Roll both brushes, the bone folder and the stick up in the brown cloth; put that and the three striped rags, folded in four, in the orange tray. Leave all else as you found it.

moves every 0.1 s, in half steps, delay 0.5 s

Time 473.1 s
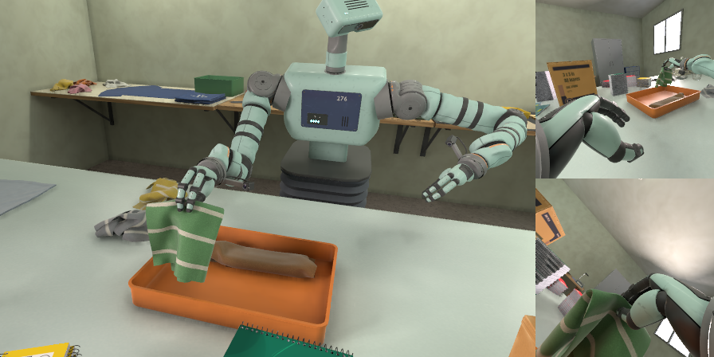C522 R464569390479556420486417445000t511538601i518549605m503551607e477590507 L596580440429570510536524590040t512487604i517435605m504435605e683550512

hold
L499496503
hold
hold
hold
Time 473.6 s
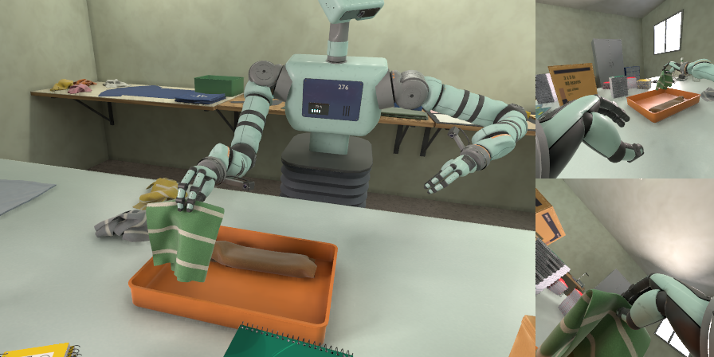C522 R464569390479557420486418445000t511538601i518549605m503551607e480583509 L596575440430571510537523590040t512487604i517435605m504435605e683547512

hold
hold
hold
hold
hold
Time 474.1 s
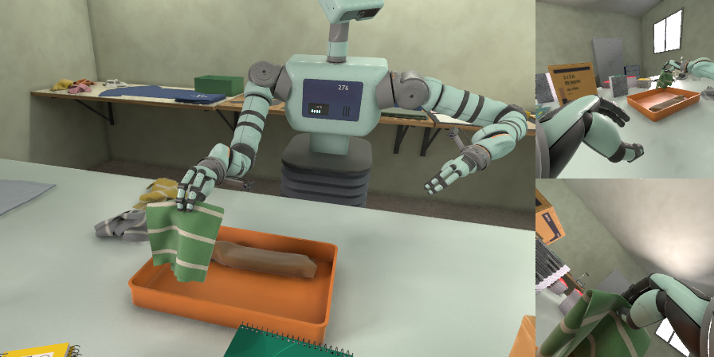C522 R464569390479557420486418445000t511538601i518549605m503551607e479583508 L596575440430571510537523590040t512487604i517435605m504435605e683547512

R498496501504500498500
R499496498507500497500
R498496496512500497500
R498496494516500496500
R497496493519500494500
R497496493521500493500
R497494493522500495500
R498494490524500495500
R498496490523500493500
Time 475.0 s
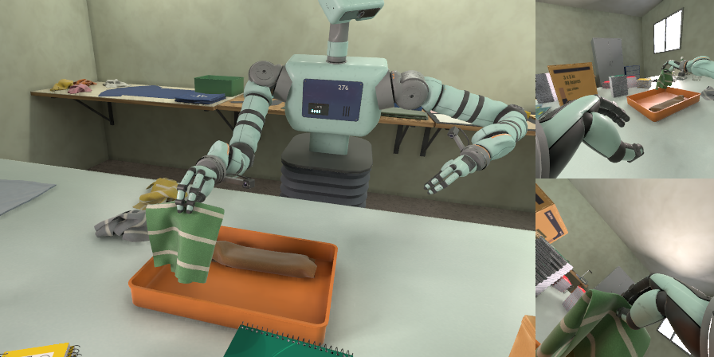C522 R464569389480561424485421441000t511538601i518549605m503551606e478582507 L596575440430571510537523590040t512487604i517435605m504435605e683547512

R498496490523500493500
R498496490524500495500
R497494493522500495500
R498496494517500495500
R498496494516500496500
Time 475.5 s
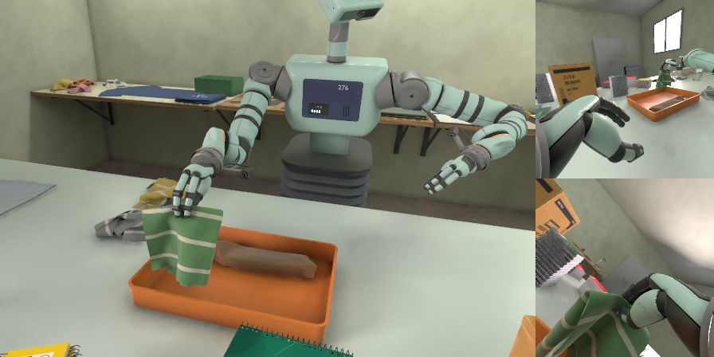C522 R464570386483576438481435426000t511538602i518549605m503551606e476574501 L596575440430571510537523590040t512487604i517435605m504435605e683547512

R497496497512500497500
R497494499507500497500
hold
R500496504502500499500
hold
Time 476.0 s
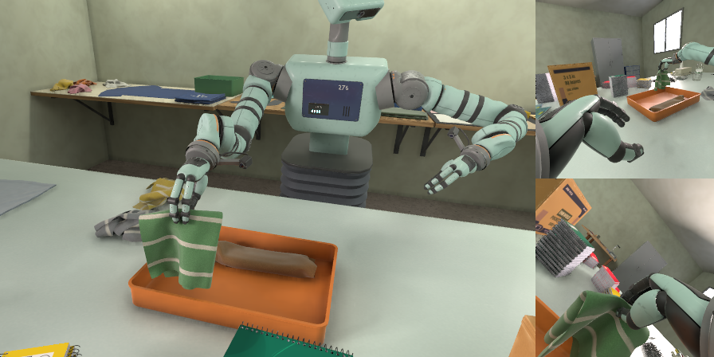C522 R464570384488588454478453415000t511537602i518549605m503551606e477564494 L596575440430571510537523590040t512487604i517435605m504435605e683547512

R499496503
hold
hold
hold
hold
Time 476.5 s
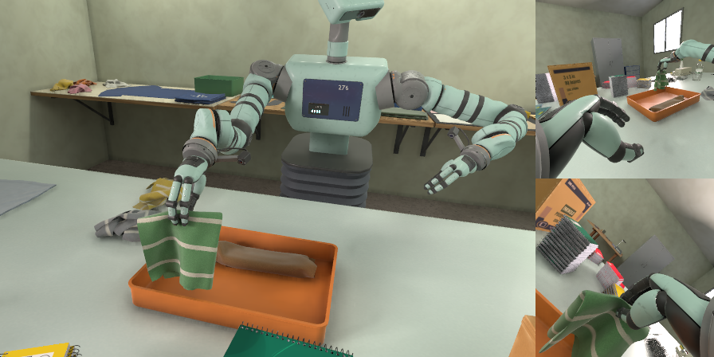C522 R464570383490591460477459412000t511537602i518549605m503551606e477560492 L596575440430571510537523590040t512487604i517435605m504435605e683547512

hold
hold
hold
hold
hold
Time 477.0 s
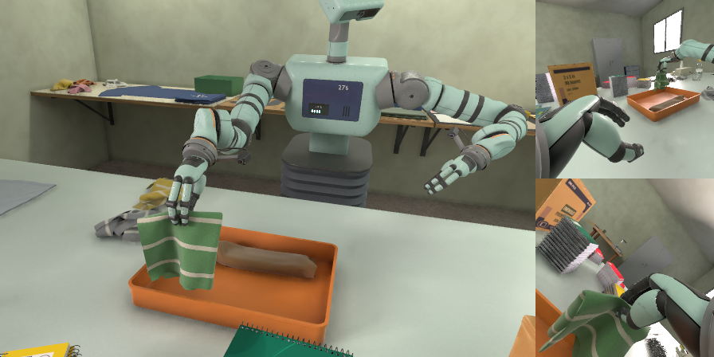C522 R464570383490591460477459412000t511537602i518549605m503551606e477560492 L596575440430571510537523590040t512487604i517435605m504435605e683547512

hold
hold
hold
hold
hold
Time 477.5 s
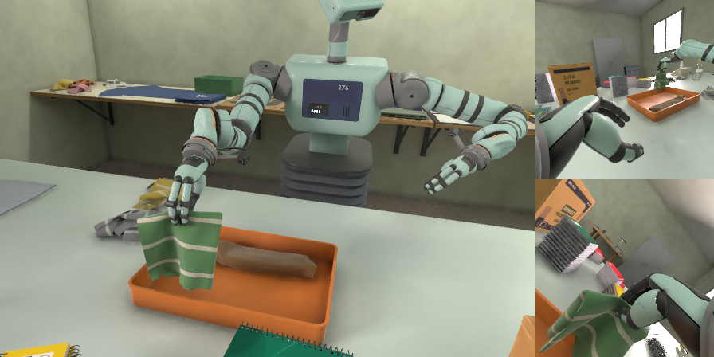C522 R464570383490591460477459412000t511537602i518549605m503551606e477560492 L596575440430571510537523590040t512487604i517435605m504435605e683547512

hold
hold
hold
hold
hold
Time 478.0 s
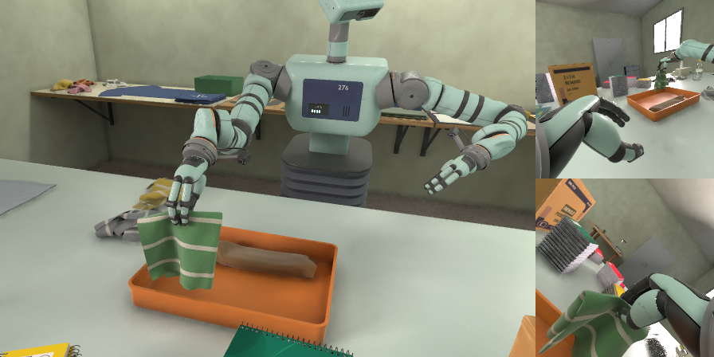C522 R464570383490591460477459412000t511537602i518549605m503551606e477560492 L596575440430571510537523590040t512487604i517435605m504435605e683547512

R511494515
R522492528502500499500
R533492538504500498500e507526512
R542490543506500498500e498526516
R546490548508500499500e492522516
R548492549508500499500e497522514
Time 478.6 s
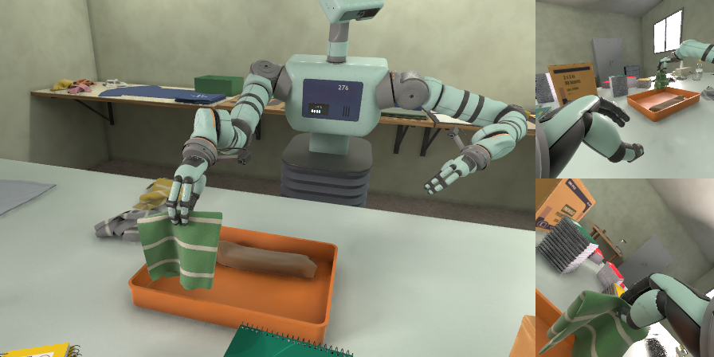C522 R464570383490591460477459412000t511537602i518549605m503551606e477560492 L596575440430571510537523590040t512487604i517435605m504435605e683547512

R548494547507500497500e499518513
R548496547509500496500e502516510
R548496549512500497500e501510508
R551498550514500497500e507510506
R551498550514498497500e507506501
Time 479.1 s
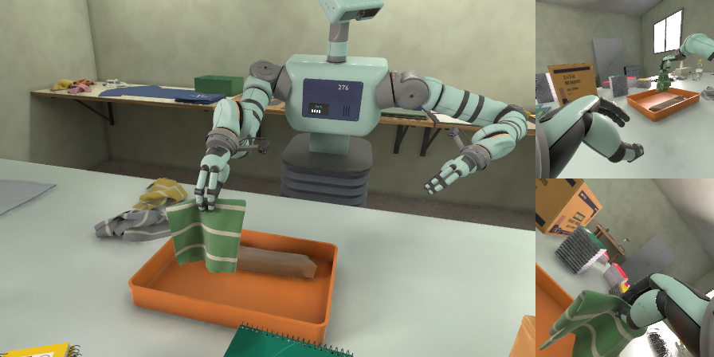C522 R475568394490593464477463410000t511537602i518549605m503551606e477568496 L596575440430571510537523590040t512487604i517435605m504435605e683547512

R547498546514498497500e500500500
R537496537512500497500t506528483e497494497
R526496526507500497500e503496497 L499496503
R512498514506500498500
R505498507
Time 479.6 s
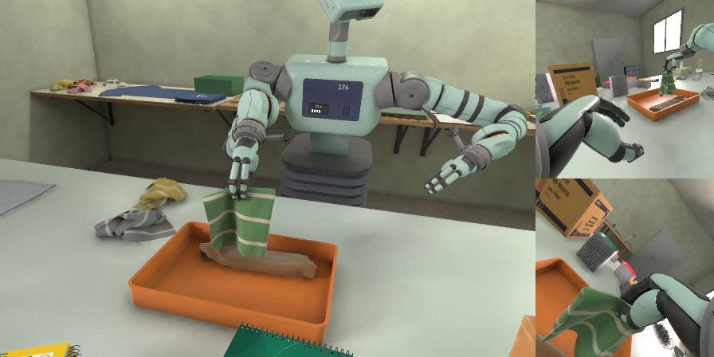C522 R488568407493596473476472407000t511537602i518549605m503551606e478573500 L596575440430571510537523590040t512487604i517435605m504435605e683547512

hold
hold
hold
hold
hold
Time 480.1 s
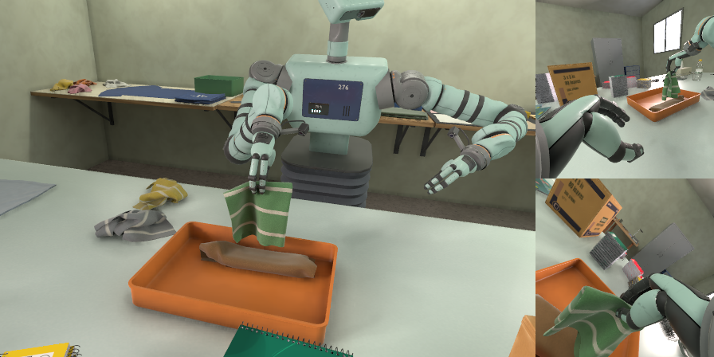C522 R496568414495598480475479405000t511537602i518549605m503551606e479573500 L596575440430571510537523590040t512487604i517435605m504435605e683547512

hold
hold
R497490503 L499490503
R498474505498500501500e523486503 L500476504498500501500e498486501
R500456504e539468510 L500460504e497474503
R502444506e539452512 L500446506e496462502
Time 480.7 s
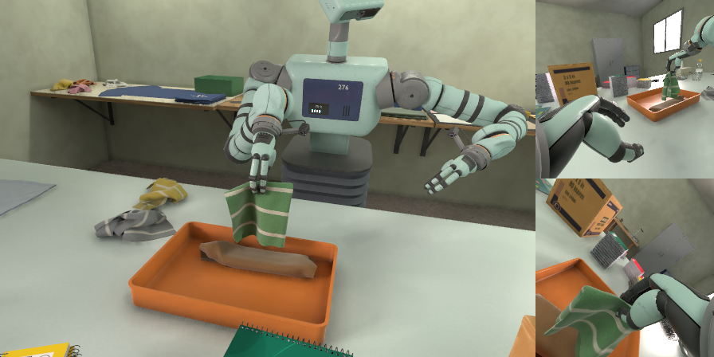C522 R496568414495598480475479405000t511537602i518549605m503551606e479573500 L596575440430571510537523590040t512487604i517435605m504435605e683547512

R500444506e536448509 L500442506e497456499
R499448503e529448508 L499448503e497458497
R498458501e519452509 L497458499e495466498
R498462501e517454510 L497460499e496468500
R498462501e519454509 L499460503e496466502
